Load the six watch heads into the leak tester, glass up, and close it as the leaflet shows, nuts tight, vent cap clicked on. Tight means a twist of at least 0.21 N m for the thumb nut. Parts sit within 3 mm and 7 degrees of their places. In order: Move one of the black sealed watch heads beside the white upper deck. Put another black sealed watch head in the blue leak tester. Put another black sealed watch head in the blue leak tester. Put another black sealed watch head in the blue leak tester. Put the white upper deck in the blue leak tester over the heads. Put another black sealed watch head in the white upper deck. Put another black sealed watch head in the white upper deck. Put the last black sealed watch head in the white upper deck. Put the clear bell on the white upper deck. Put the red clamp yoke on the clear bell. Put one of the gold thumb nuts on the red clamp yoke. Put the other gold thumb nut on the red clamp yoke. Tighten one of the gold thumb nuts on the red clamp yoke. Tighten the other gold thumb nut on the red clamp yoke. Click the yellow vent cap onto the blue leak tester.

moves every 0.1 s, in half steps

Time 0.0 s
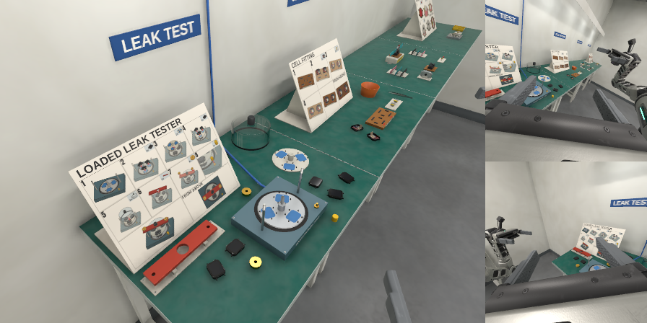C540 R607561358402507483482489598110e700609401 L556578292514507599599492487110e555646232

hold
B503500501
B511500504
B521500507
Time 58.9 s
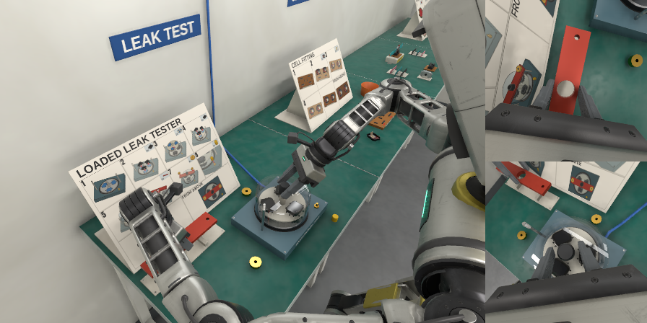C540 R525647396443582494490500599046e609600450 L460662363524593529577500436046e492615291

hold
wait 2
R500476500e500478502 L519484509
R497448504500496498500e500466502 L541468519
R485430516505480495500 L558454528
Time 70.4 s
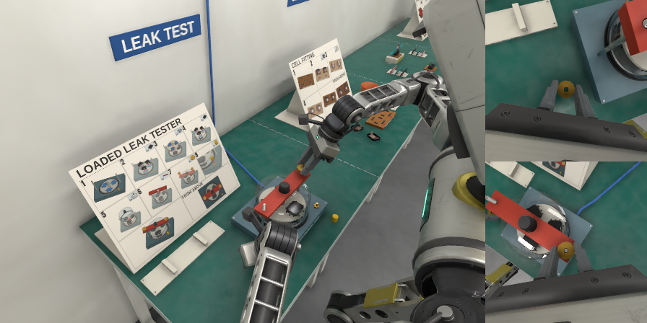C540 R542644414458591496490500599030e629595450 L507668356485591540593500536031e500631265

L500482500
hold
hold
hold
hold
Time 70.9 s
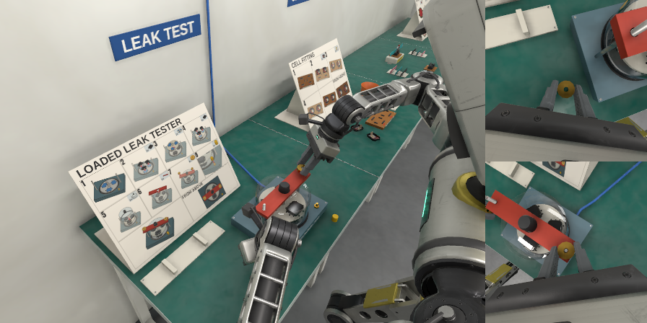C540 R542644414458591496490500599030e629595450 L507665356485591540593500536031e499630265

L500478500
L500452500
L503426507
L506410515
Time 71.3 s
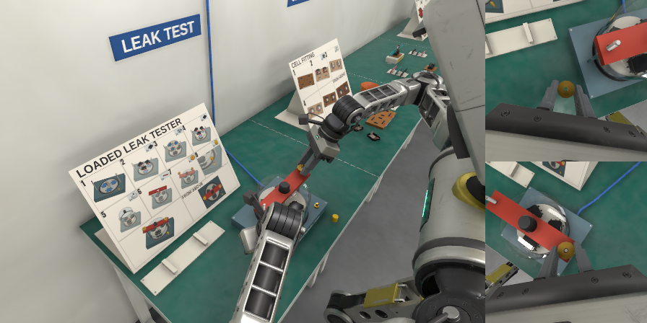C540 R542644414458591496490500599030e629595450 L508653357485590540593500536031e497626268

L514410537
L522422559
L527442568
L526464561
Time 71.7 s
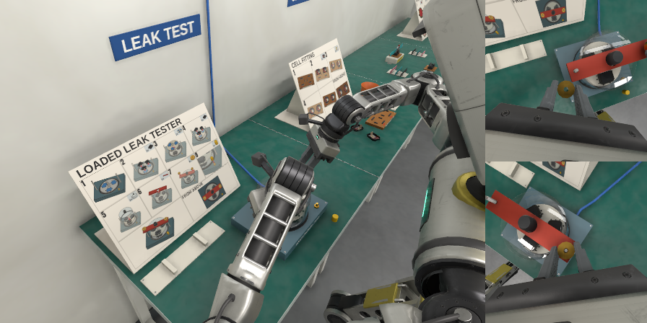C540 R542644414458591496490500600030e629595450 L513638369485591539594500535031e493620287

L518492540
L507510517
L501512504
hold
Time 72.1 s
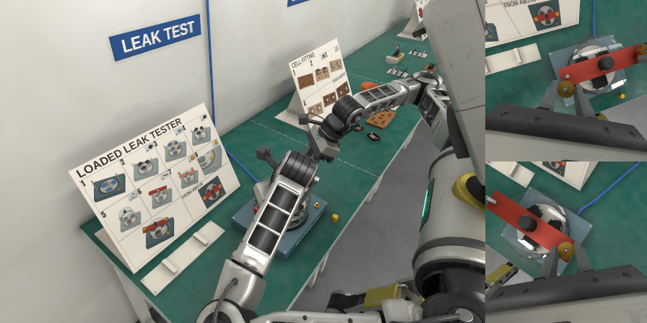C540 R542644414458591496490500599030e629595450 L514639373485591539593500536031e493619293

hold
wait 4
L498500502
hold
hold
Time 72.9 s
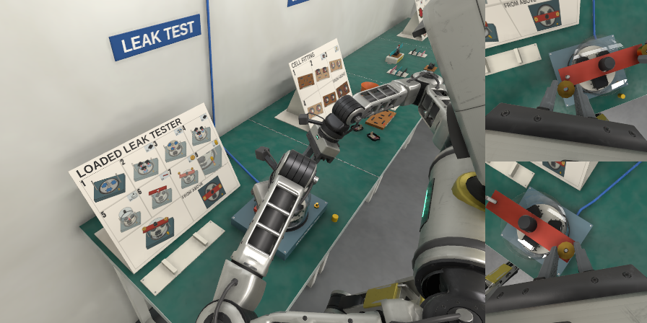C540 R542644414458591496490500599030e629595450 L514639373485591540593500535031e493619293

hold
L496500513
L492500525500500498500
L491500527
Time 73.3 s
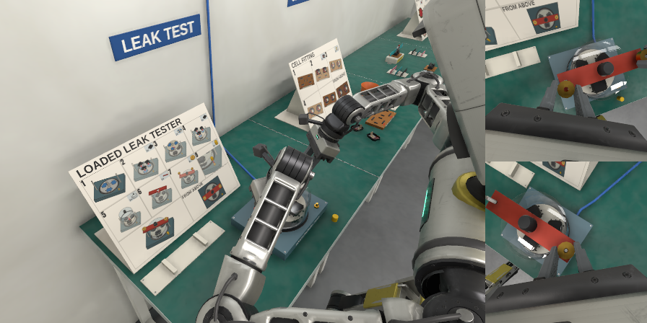C540 R542644414458591496490500599030e629595450 L513639376485591539593499536031e494619294

L492500523
L494500513
L499502504
L500512500
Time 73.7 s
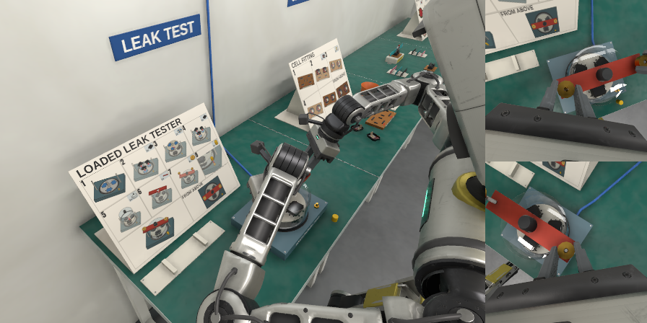C540 R542644414458591496490500599030e629595450 L512639379485591540594499535031e494619296

L500520500
L500524500
L500522500
L500512500
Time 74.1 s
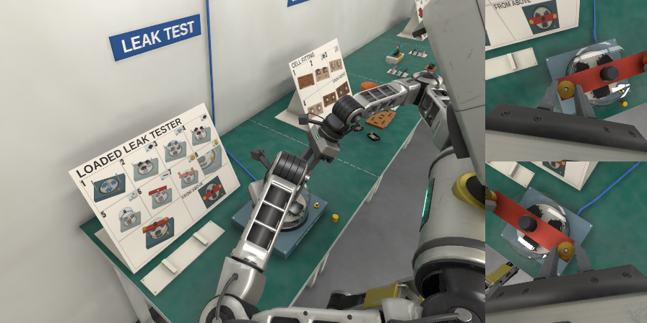C540 R542644414458591496490500599030e629595450 L512644379486591540594499535031e495621295

hold
hold
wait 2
R500502500498500498516 L498500502500500500515
hold
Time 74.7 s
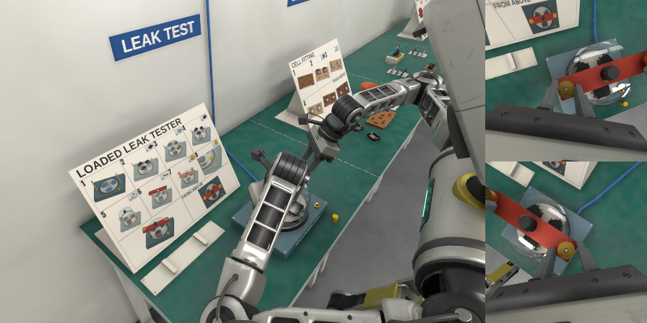C540 R542644414458591495490500599042e629595450 L512644379486591540594499535031e495621295

R500502500500500500500
R500500500
R500498500502494498500 L502500498498494500500
R498498500503480494500 L500502498494482497500
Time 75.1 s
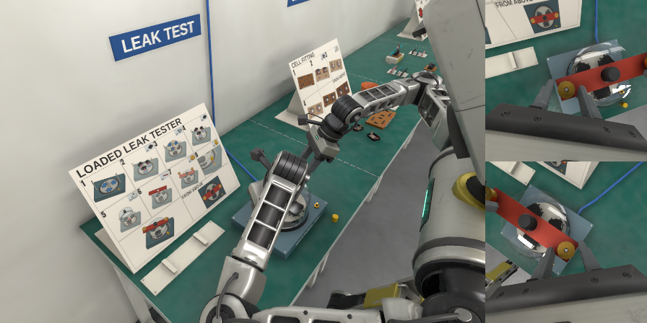C540 R542644414460591495486500599046e629595450 L512644379484591538592500539046e495621296

R500500500504460490500e486492502 L500502500491466494500
R500500500504442487500 L500500500489452492500e498468536
R502500498509426481500 L500500498486436489500e489438539
R502502498514410478500 L500500498484422485500e491420543
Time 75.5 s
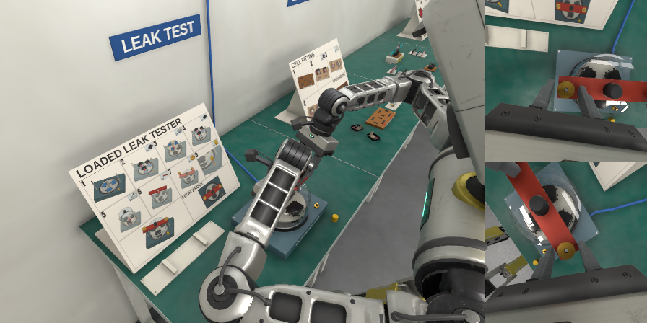C540 R542644414477596484441499581046e623594450 L512644378479595521568499573046e494614303

R502502500519398481500 L500500498485414479500e495412540
R502502500523394484500 L501502496488408476500e499428528
R502502500524392488500 L501500496492408476500e504454523
R500502502523392494500 L502500500496416477500
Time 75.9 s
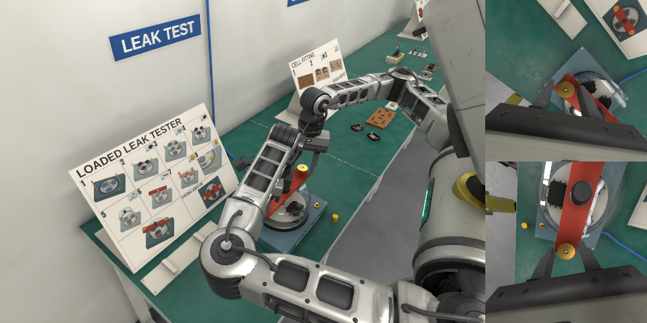C540 R542645414499600492401500512046e609592450 L512645378489599501506500600046e494599310

R500502502518392499500e472488495 L502502500499430480500
R500502500512390502500 L502502500503444484500
R500500500506388503500 L500500500502460490500
R500500500502388500500 L500500500501476494500
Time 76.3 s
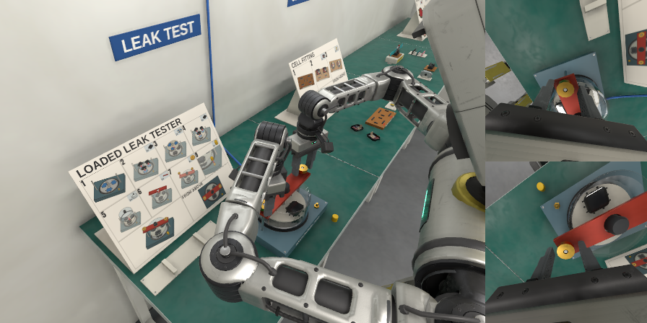C540 R542645415500600500425500433046e606591449 L512645378499600500468500595046e494602310

R500500500500392500500 L500502500501488496500
R500500500500400500500
R500500500500412500500e500496500 L500500500
R500500500500428500500 L500500500500500500500
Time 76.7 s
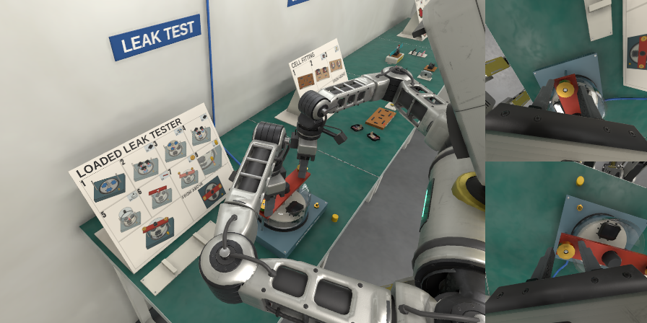C540 R542645415501600500481500402046e605591449 L512645378501600500465500594046e494602309

R500500500500450500500 L500500500
R500500500500468500500
R500500500500482500500
R500500500
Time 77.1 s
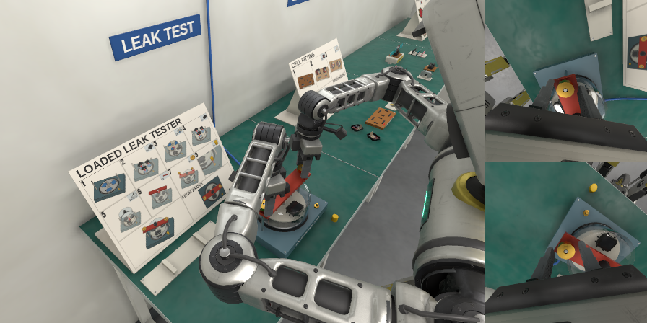C540 R542645415501600500510500401046e605591449 L512645378501600500464500593046e494602309

hold
hold
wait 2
R500500500500500500460 L500500500500500500460
R500500500500500500460 L500500500500500500460
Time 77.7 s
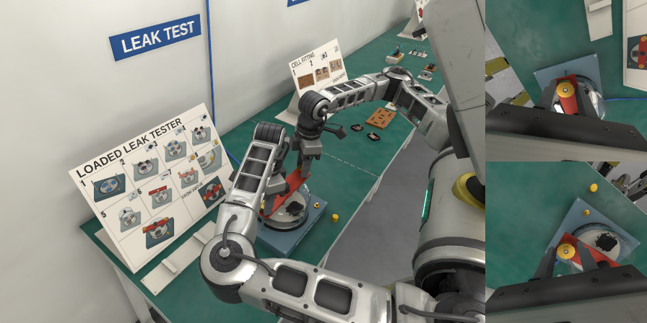C540 R542645415501600500510500400031e605591449 L512645378501600499465501594031e494602309

R500500500500500500460 L500500500500500500462
R500500500500500500490 L500500502
R500500500500518500490
R500498500500552500490
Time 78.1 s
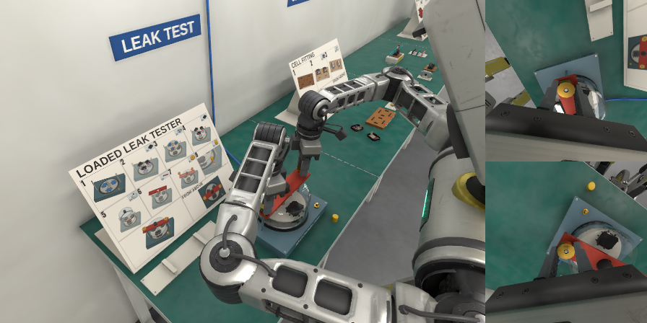C540 R542645415501600500499500400030e605591449 L512645378501600500465501594031e494602309

R500498502500582500500
R500498502500602500500
R500498502500612500500e504490501 L500500502500518500500
R500498500500616500500 L502500500500552500500
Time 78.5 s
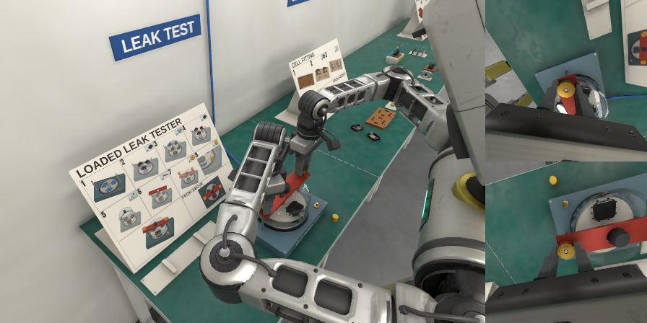C540 R542645415501600500428500430030e606591449 L512645378501600499475501597031e494602309

R500498500502616500500 L502500500502582500500
R500498500502616500500 L502500500502602500500
R500498500500616500500 L502500500502614500500
R498498500500616500500 L502500500500616500500
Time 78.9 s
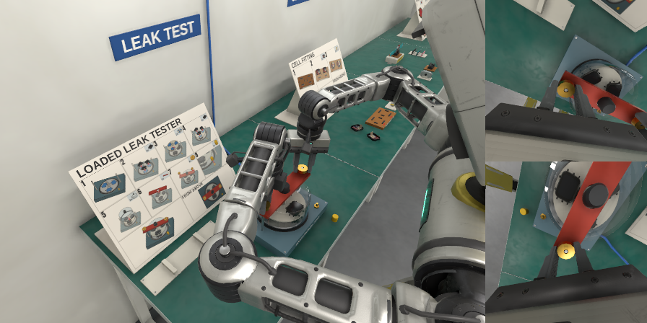C540 R542645415501600500400501501030e606591449 L512645378500600500542500591031e494601309

R498498500500616500500e500492500 L502500500500616498500
R498498500500616500500 L502500500500618498500
R498498500502616500500 L502500500500618498500
R498498502502616500500 L502500500502616498500
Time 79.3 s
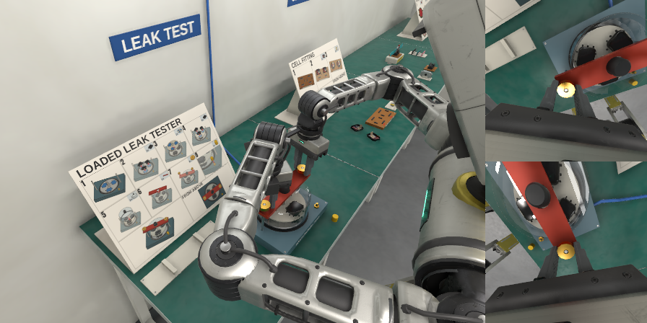C540 R542645415501600500447500584030e605590449 L512645378500600499599500514031e494599309

R498498502500616500500 L502500500502616498500
R500500502500616500500e504492501 L502500500500616498500
R500500502502616500500 L502500500500616500500
R500500502502616500500 L502500500500618498500
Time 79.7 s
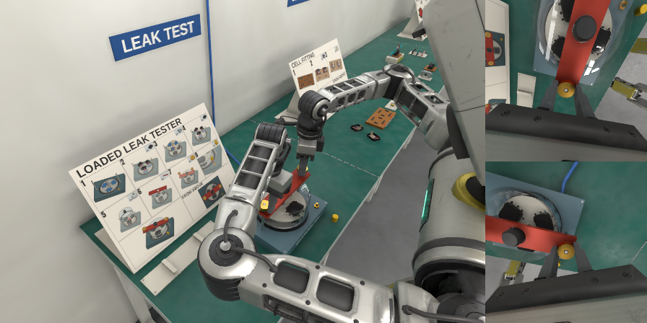C540 R542645415501600500532500595029e606589449 L512645378500600500573500432031e494598309

R500500500502616500500 L502500500500618498500
R500500500502616500500 L502500500500616500500
R500500500500616500500e502494500 L502500500500616500500
R500500500500616500500 L502500500500616498500
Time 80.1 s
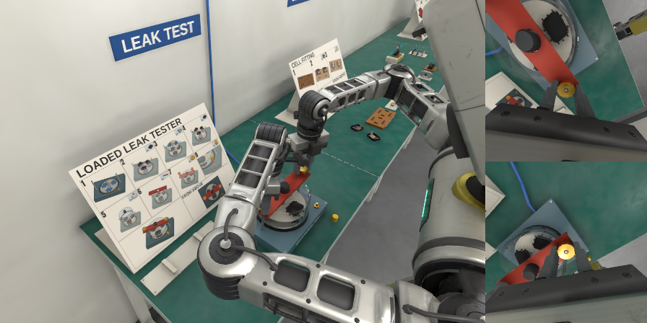C540 R542645415500600500589500545029e606589449 L512645378500600500504500400031e493597309

R500500500500616500500 L502500500500616498500
R500500500500616500500 L502500500500618500500
R498500500500608498500 L502500500500618500500
R498500500500594498500e498490500 L502500500500616498500
